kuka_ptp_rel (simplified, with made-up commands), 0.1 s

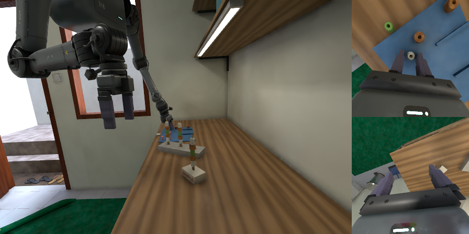R joints -33 -5 8 131 5 -98 -14, 239 -290 298, 0 0 -100, 0 100 0, 94. L joints -19 49 -41 69 2 -29 -69, 177 533 29, 22 31 -92, 82 -57 0, 33. Torso joints 733. Base. Camera 488 -696 394, -20 96 -21, 98 20 -6

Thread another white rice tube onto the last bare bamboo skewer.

L: PTP_REL {A1 0.09, A2 -0.07, A3 -0.02, A4 -0.11, A5 0.01, A6 0.05, A7 -0.04}
L: GRIP(15.9)
